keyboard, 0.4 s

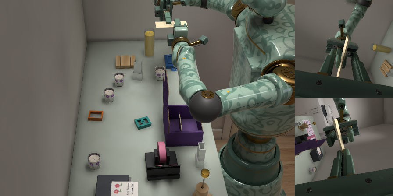R 84 777 1353, 7 0 -100, 0 -100 0, 2. L 116 778 1327, -6 0 100, -1 100 0, 35. Base. Camera 1170, 0 65 76, 100 0 0

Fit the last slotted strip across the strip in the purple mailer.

R> x2 L> x35
